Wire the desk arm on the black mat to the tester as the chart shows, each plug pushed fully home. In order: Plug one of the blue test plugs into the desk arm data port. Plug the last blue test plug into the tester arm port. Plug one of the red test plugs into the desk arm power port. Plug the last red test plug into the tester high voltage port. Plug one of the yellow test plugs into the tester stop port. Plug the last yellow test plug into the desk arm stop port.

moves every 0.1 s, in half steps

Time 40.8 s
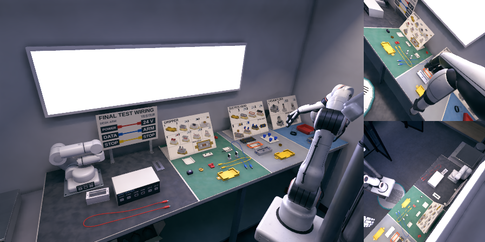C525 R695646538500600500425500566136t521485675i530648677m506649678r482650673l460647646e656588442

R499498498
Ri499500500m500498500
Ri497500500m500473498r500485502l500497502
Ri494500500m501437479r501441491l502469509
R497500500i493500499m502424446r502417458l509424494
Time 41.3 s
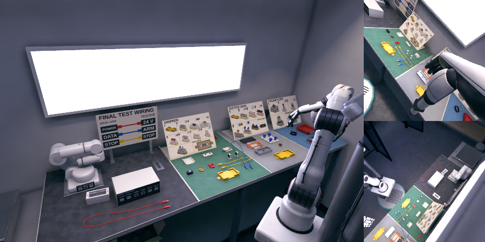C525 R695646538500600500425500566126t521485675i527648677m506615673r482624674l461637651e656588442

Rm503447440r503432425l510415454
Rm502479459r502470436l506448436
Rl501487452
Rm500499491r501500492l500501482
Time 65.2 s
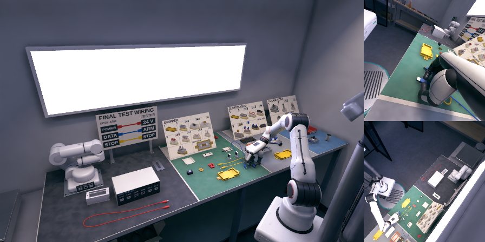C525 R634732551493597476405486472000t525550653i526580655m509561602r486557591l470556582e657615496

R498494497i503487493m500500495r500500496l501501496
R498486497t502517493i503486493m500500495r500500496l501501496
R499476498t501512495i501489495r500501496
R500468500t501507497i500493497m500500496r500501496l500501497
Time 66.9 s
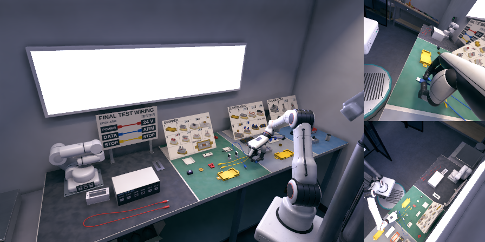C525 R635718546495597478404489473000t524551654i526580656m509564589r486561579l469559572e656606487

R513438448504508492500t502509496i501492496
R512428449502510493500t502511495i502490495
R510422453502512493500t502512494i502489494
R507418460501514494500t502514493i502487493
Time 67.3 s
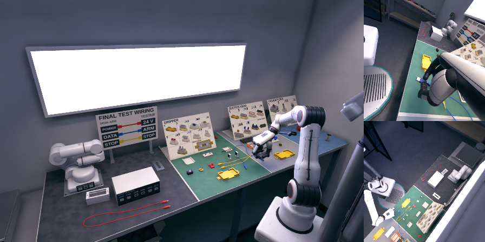C525 R639701535499598482402496482000t525551654i526580656m509564589r486561579l469559572e654595468

R506414465499514496500t503516492i503486492
R504412469498514497500t502516492i503485492
R502412473498514497500t502517492i503484492
R502412479499516498500
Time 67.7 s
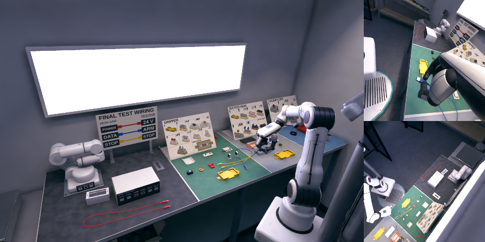C525 R639682529500599483400499493000t525551654i526580657m509564589r486561579l469559572e652589452

R501410482499516498500
R501410484499516498500
R499410486499516498500
R499408488497518500500
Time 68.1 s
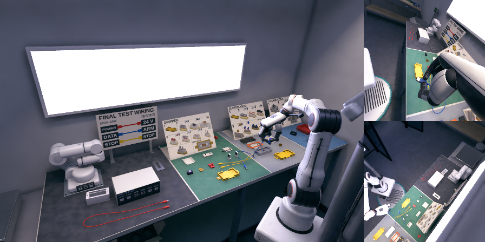C525 R640662525498599484400500506000t525551654i526580657m509564589r486561579l469559572e650587440

R498408491497518500500
R496410495497518500500
R495410496499518498500
R496410495499518498500
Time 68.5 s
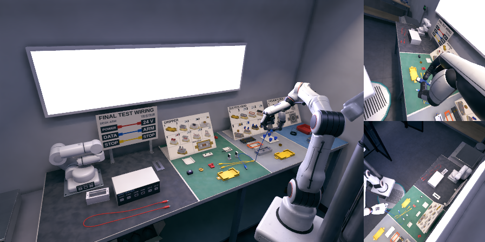C525 R639642525497599484402500520000t525551654i526580657m509564589r486561579l469559572e648587434

R495410496498516501500
R496412501498516501500
R497418502500516500500
R496426501500516500500
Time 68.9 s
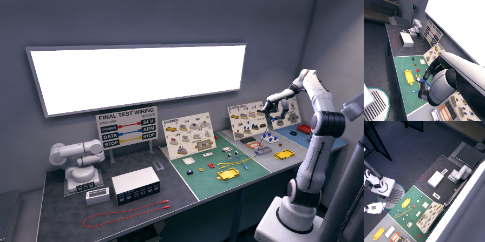C525 R638623525494599484405500533000t525551654i526580657m509564589r486561579l469559572e648587433

R496440501500512500500
R496456501500510500500
R497472502t503517491m500500499
R498486501500502500500t503515492i503486493
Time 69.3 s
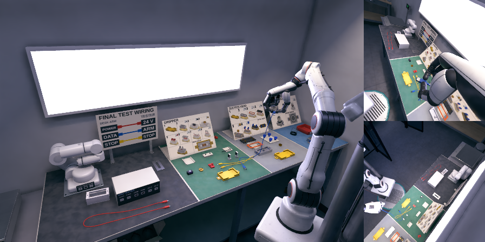C525 R637615525494599484408500539000t525551654i526580657m509564589r486561579l469559572e648587433

Rt502511494i502491495m500501499r500501499
Rt501508496i501493497
hold
hold
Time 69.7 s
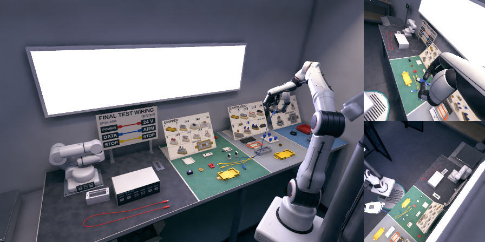C525 R637615525494599484408500539000t525551654i526580657m509565588r486562579l469559572e648587433

Rr499500500
hold
hold
hold
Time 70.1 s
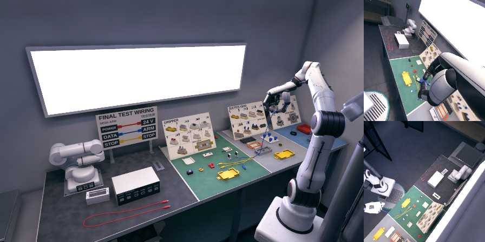C525 R637615525493599484408500539000t525551654i526580657m509565588r485562579l469559572e648587433

R497484500500504503500
R494468499501510504500
R492450496502516509500
R490438493503520510500
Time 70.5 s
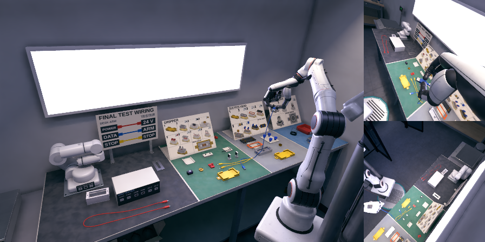C525 R636606525487598486412495547000t525551654i526580657m509565588r485562579l469559572e648587433

R487430492501520512500
R484432492500520510500t502510495i502492495m500499501
R481434492500522510500t502512494i502490494
R478434491500522510500t502513494i502488494
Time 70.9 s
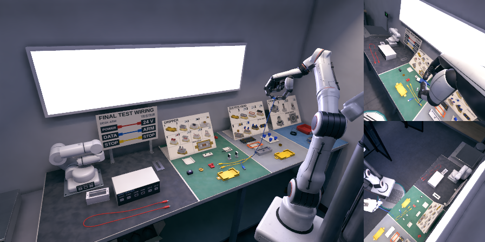C525 R632591524478597488421489561000t525551654i526580657m509564589r485562579l469559572e647587431

R476432488500522510500t502515493i502487493
R473434488498522511500t503517492i503485492
R469436486498522511500t503517491i503485491
R466440485498520511500
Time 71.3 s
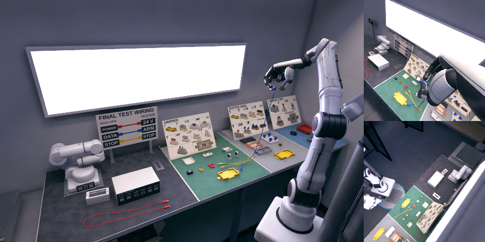C525 R625576521469595491433485573000t526551655i526580657m509564589r485562579l469559572e647587429

R464442482497520510500
R461444482497522510500
R456448481496522508500
R452452479496520508500
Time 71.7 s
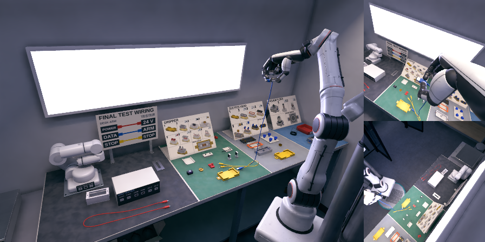C525 R615564517462592493447484583000t526551655i526580657m509564589r485562579l469559572e646587427

R446458475494520509500
R445464473493520508500
R448472474494518505500
R454482479494514505500
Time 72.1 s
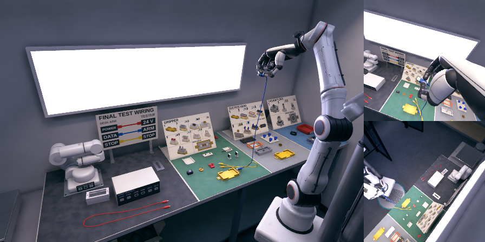C525 R603557512457590494460487591000t526551655i526580657m509564589r485562579l469559572e647587424

R462488483494510505500
R472494489497508502500
R484496492498504501500
R495498496
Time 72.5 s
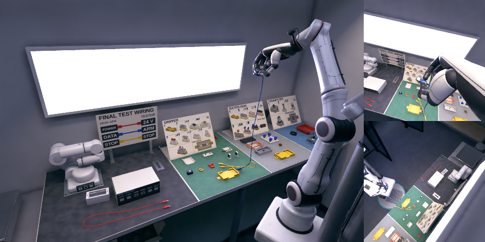C525 R598556509456590493465490593000t526551655i526580657m509564589r485562579l469559572e648587423

hold
Rt501514493i502488494m500501499
Rt500509495i501493496r500500499l500501500
Rt500508496i501493497
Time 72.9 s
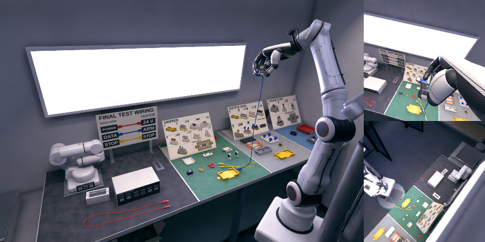C525 R598556510456589493464489593000t525551654i526580657m509565588r485561579l468560572e648587423

hold
Rl501499500
hold
hold
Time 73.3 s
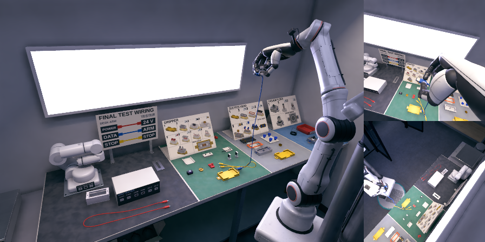C525 R598556510456589493464489593000t525551654i526580657m509565588r485561579l469559571e648587423

hold
hold
hold
hold
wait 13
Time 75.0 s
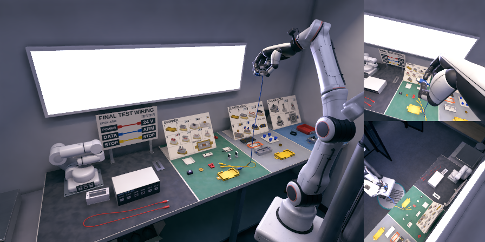C525 R598556510456589493464489593000t525551654i526580657m509565588r485561579l469559571e648587423

R502486503502498506500
R505472506505498514500
R510458510511496522500t502509496i502492496m500499501r500500501l501500501
R511448512513494528500t502511495i502491495
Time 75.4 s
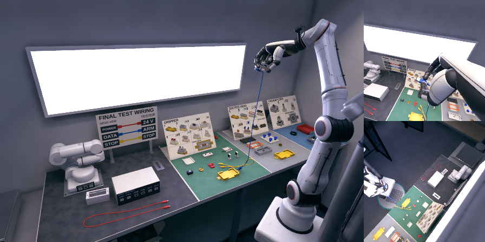C525 R599549511446584497464480591000t525551654i526580657m509564589r486561579l469559572e647587423

R512442513514494529500t502512494i502489494
R512442513514494529500t502514493i502487493
R512442513513494530500t502515492i503486492
R511442514513492530500t502517491i503484491
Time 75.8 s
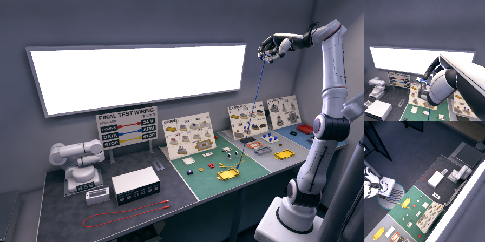C525 R601535514429570501465463586000t525551654i527580657m509564589r486561580l469559572e646587426

R509446516512492529500r500500499
R508454514509494526500t502518491i503483491
R507464510507496520500
R505474506506496515500
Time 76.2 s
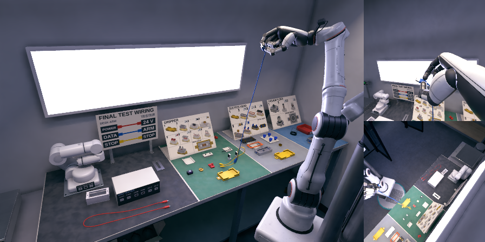C525 R602525517419558502468452582000t525551655i526580658m509564589r486561579l469559572e647587429

R501484504
R498494501502500506500
R500498500
hold
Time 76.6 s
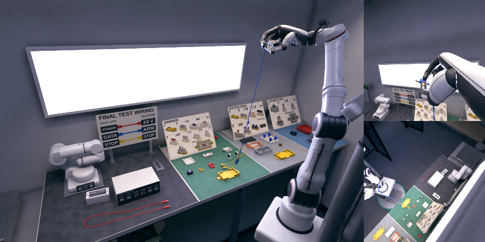C525 R602524518417555503469450581000t525552654i527580658m509564589r486561579l469559572e646587429

hold
hold
hold
hold
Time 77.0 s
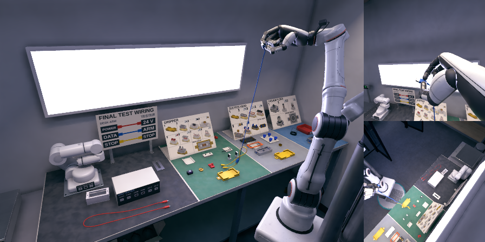C525 R602524518417555503469450581000t525552654i527580658m509564589r486561579l469559572e646587428

hold
hold
hold
hold
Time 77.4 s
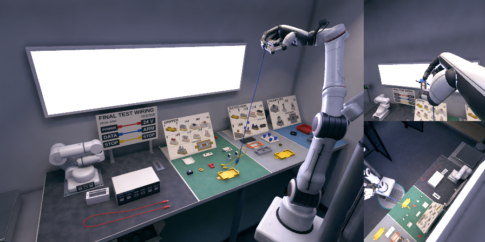C525 R602524518417555503469450581000t525552654i527580658m509564589r486561579l469559572e646587428

hold
hold
hold
hold
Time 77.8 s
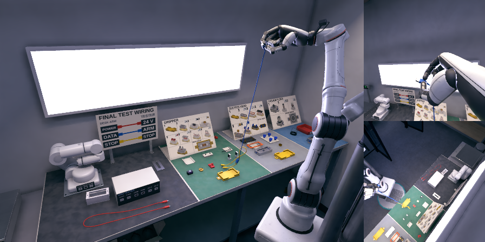C525 R602524518417555503469450581000t525552654i527580658m509564589r486561579l469559572e646587428

R487500502
R472502506
R456504508500500497500
R443506507
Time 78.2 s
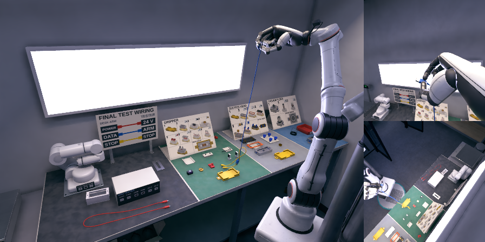C525 R595525519418557502468451581000t525552654i527580658m509564589r486561579l469559572e647587428

R434508505500502497500
R430510503
R429512498502504499500
R429512495502504499500t504518491i503483490
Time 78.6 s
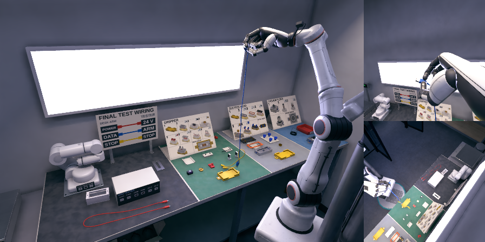C525 R579528520419558503468451581000t525552654i527580658m509564589r486561579l469559572e647587426

R428512491502504499500
R430514490500504497500
R430514487500504497500i498482489
R429514485502504499500
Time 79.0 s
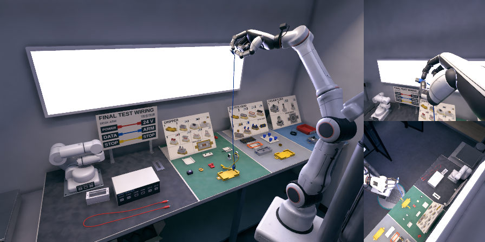C525 R563531517421561504468453582000t526553654i532580659m509564589r486561579l469559572e650587424

R430514483502504499500
R431516481500502497500
R433516480500502497500
R433518480499504498500
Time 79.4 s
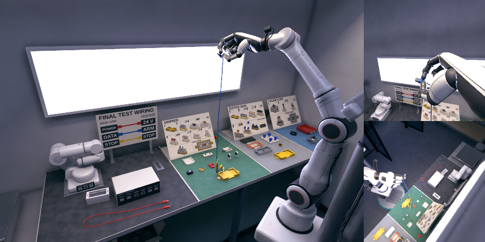C525 R547535513423563506468453583000t526553654i532580659m509564589r486561579l469559572e652587425

R432518476t504516491i498481487
R434518475499502498500
R434518475499502498500i500481488
R435518473499502498500t503518491i503483490
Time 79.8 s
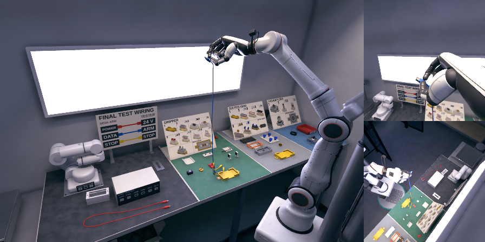C525 R534539508424564507469455584000t528552655i526580658m509564589r486561579l469559572e652587427

R435520473500502497500
R437518472500502497500
R442516473499502498500
R449516475499502498500
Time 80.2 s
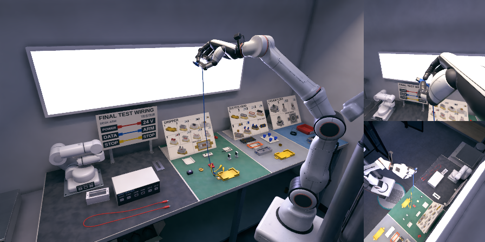C525 R519544501426567508470456585000t528552655i525580658m509564589r486561579l469559572e648587431

R463512480
R475506486498500501500
R487502492t501515492i503484490
R496500498500500500500t501513494i503486492m500501499
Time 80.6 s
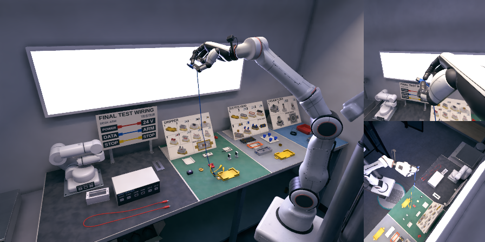C525 R513546499426567508470456585000t528552655i525580658m509564589r486561579l469559572e645587432

Rt500509496i502490494l500501499
R503500500t500508496i502491494
hold
Rl501500501
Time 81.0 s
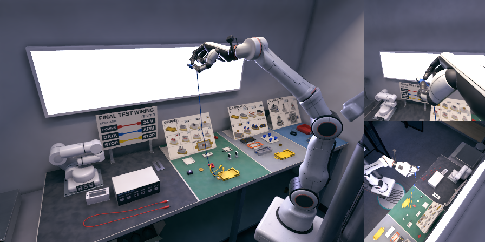C525 R513546499426567509470456585000t528551655i526580658m509565588r486561579l468560571e645587432

hold
hold
R506496501
hold
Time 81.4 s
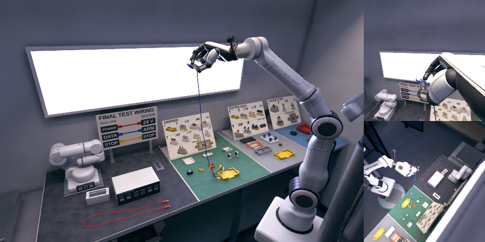C525 R513546499426567509470456585000t528551655i526580658m509565588r486561579l469560572e645587432

hold
hold
hold
hold
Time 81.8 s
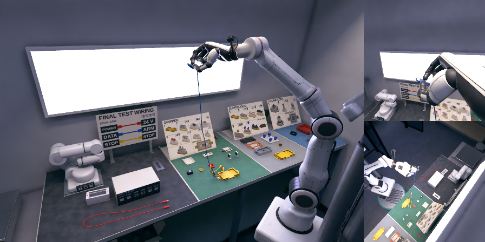C525 R513546499426567509470456585000t528551655i526580658m509565588r486561579l469560572e645587432

hold
Rt499508496m500499501
hold
hold
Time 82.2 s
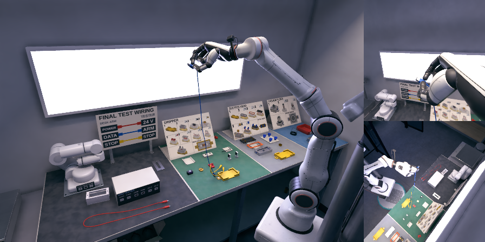C525 R513546499426567509470456585000t527551655i526580658m509564589r486561579l469560572e645587432

hold
hold
hold
hold
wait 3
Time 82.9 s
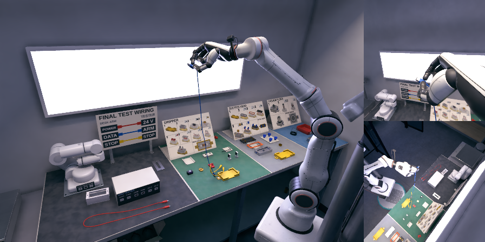C525 R513546499426567509470456585000t527551655i526580658m509564589r486561579l469560572e645587432

hold
hold
hold
Rt498508496
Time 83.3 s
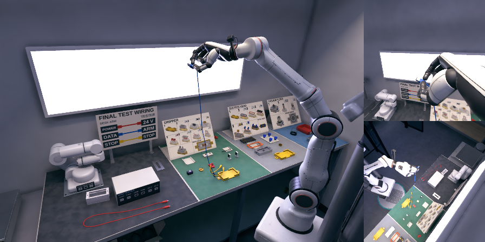C525 R513546499426567509470456585000t527551655i526580658m509564589r486561579l469560572e645587432

hold
hold
hold
hold
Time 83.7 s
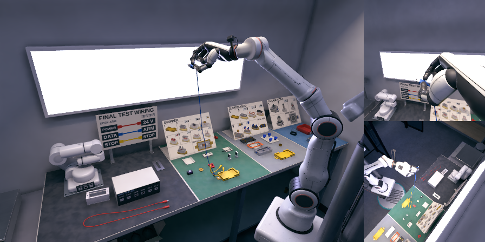C525 R513546499426567509470456585000t525551655i526580657m509564589r486561579l469560572e645587432

hold
hold
hold
hold
hold
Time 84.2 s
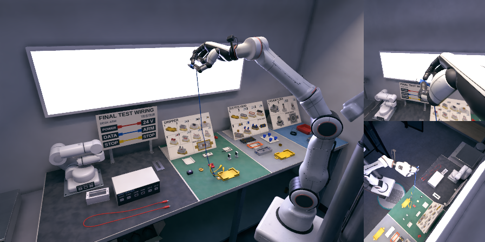C525 R513546499426567509470456585000t525551655i526580657m509564589r486561579l469560572e645587432

hold
hold
hold
hold
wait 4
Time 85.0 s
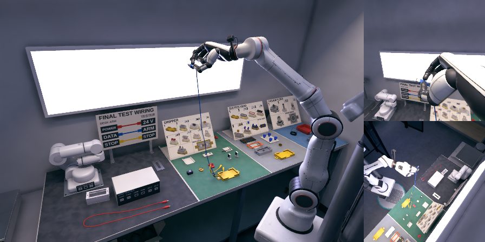C525 R513546499426567509470456585000t525551655i526580657m509564589r486561579l469560572e645587432

hold
R499510496499504498500
R494524489496506495500
R486540481494508492500t501510496i502491495
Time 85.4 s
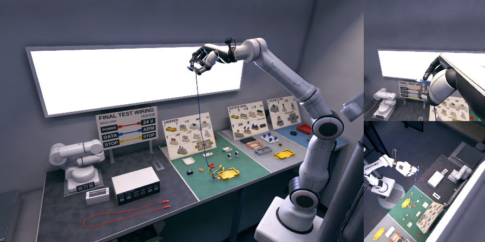C525 R512550497428569510472458586000t525551655i526580657m509564589r486561579l469560572e646587432

R483550478493510488500t501512495i502489494
R484556475493512488500t501513494i502487493
R485554474493512488500t501515492i503486492
R488548477493510488500t501517491i503484491
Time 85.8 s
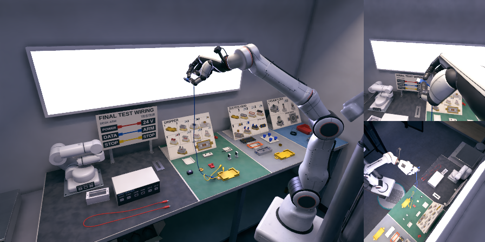C525 R509562491435575512477465591000t525551655i526580657m509564589r486561579l469560572e645587432

R491540484493508490500t502518490i504483490
R494530489494506492500
R498520491498504494500
hold
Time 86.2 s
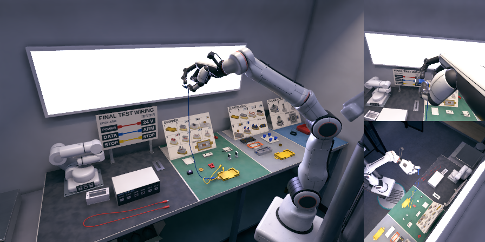C525 R507569489439578513479468593000t522553654i539577657m509564589r486561579l469560572e643587432

R503502500499500498500t505513494i490488492m500501499
Rt505509496i489492494r500501499l500500499
Rt506507497i492491494
Rt506508496i499491494l501500500
